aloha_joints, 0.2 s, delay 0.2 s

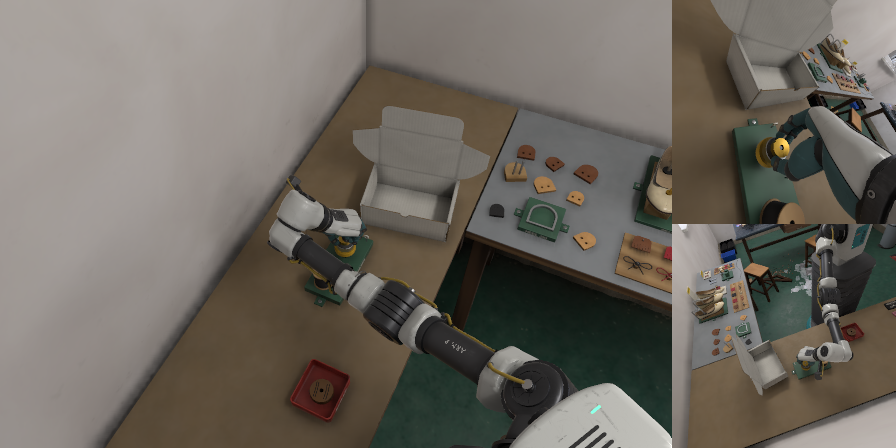R joints 58 28 34 -18 -108 112, 465 -590 888, 0 0 -100, -78 -63 0, 27, tips 16 27 124, 25 68 126, 6 68 126, -10 42 56, -22 42 51. Torso joints 325. Base. Camera 204 145 2051, 21 -54 -82, -95 -30 -4
[1.004, 0.487, 0.599, -0.323, -1.891, 1.956, 0.28, 0.016, 0.027, 0.124, 0.025, 0.068, 0.126, 0.006, 0.068, 0.126, -0.010, 0.042, 0.056, -0.022, 0.042, 0.051, 0.325, 0.000, 0.000, 0.000]

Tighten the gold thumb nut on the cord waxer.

[0.689, 0.553, 1.105, -0.217, -1.816, 1.520, 0.41, 0.015, 0.020, 0.124, 0.024, 0.074, 0.125, 0.006, 0.074, 0.125, -0.010, 0.041, 0.060, -0.021, 0.040, 0.054, 0.325, 0.000, 0.000, 0.000]
